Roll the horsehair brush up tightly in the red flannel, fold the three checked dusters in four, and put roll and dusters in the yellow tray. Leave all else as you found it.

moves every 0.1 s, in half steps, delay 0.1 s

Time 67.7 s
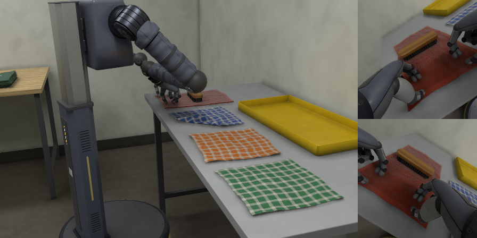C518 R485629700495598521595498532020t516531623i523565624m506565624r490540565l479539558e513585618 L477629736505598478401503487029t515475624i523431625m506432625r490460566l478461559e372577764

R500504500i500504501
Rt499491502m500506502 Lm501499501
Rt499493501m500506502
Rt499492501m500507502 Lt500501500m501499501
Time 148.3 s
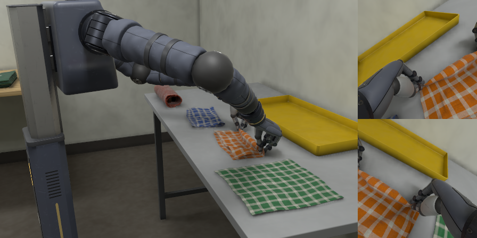C518 R566628546493597521595501530000t515539625i524548625m506550625r490543556l478541551e515545463 L555628598502598478401499490000t514459624i525451625m506447625r490457556l478458551e457579641

L500502504
hold
hold
hold
R507500499t506543475i492480489m498482488 L507500504t506460476i491520489
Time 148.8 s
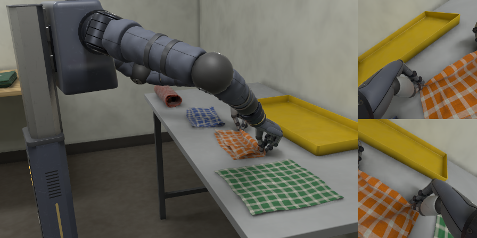C518 R566628546493597521595500530000t515539625i524548625m506550625r490543556l478541551e515545463 L555628598502598478401500490000t514459624i525451625m506447625r490457556l478458551e457579641

R515498501t504528486i497493496m499494494r500499502l500499501 L515498505t504474487i496508496m499508494r500501502l500501501
R521494503t501496498i501515502m500516500r500499503l501499503 L519494507t501506499i500487501m500486500r500503504l500501503
R521486503t500471500i501532501m500530501r500498508l501498507 L519488507t500529500i499468500m500474500r500502508l501503506
R513470502t500465500i499534500m501528501r500499505l501499505 L513472506t500536501i499471500m500474501r500501505l501502507
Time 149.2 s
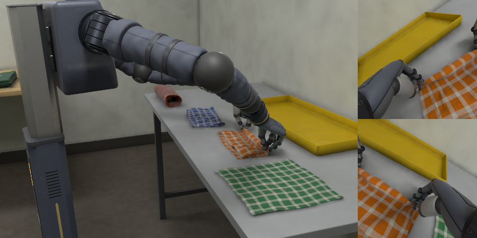C518 R570626547493598521595500530029t515526625i526570627m506571626r490541561l479539556e516544464 L559626600502598479401499490028t515473624i525431626m507429625r490460562l478461556e460577639

R501454498t500472500i498522498m501522500 L501454498i499478499m500479500l501501505
R490438493500496500500t500490499i498509498m500509499r500500502l500500502e491464478 L487438491498496499500t500511500i499490499m500491500r500500502e501486521
R478430482500488500500m500503500 L471430481500492500500
R455438465501472498500r500500502l500500502 L443446461501482498500t500499500i500499500r500500502
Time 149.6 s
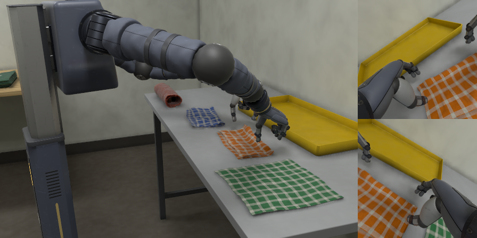C518 R568614545493598521594500534061t515509624i524585625m506585625r490541564l478539558e514537459 L557614598503598478401500487061t515492625i524416625m507415625r490459564l479461559e460574643

R436454449501458498500r500500502 L417466441501474498500r500500502
R432464444501454498500 L404476433500470500500
R435470446502456501500r500499501 L400478431500468500500
R444476455502462501500 L402482432500470500500e485534463
